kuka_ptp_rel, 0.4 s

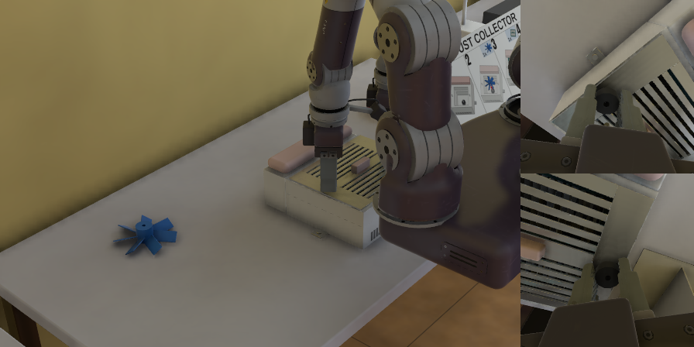R joints -20 7 32 123 1 18 -11, 311 -97 103, 0 1 -100, 50 -87 0, 27. L joints -22 5 34 121 -2 20 62, 311 91 104, 1 1 -100, 62 -79 0, 26. Torso joints 689. Base. Camera -544 1143 924, 60 -62 -51, -73 -68 -4

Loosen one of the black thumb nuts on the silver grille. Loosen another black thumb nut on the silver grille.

R: PTP_REL {A1 0.09, A2 0.34, A3 0.04, A4 -0.29, A5 0.02, A6 -0.04, A7 -0.40}
R: GRIP(41.7)
L: PTP_REL {A1 0.28, A2 0.25, A3 -0.02, A4 -0.28, A5 0.34, A6 0.17, A7 -0.43}
L: GRIP(36.2)
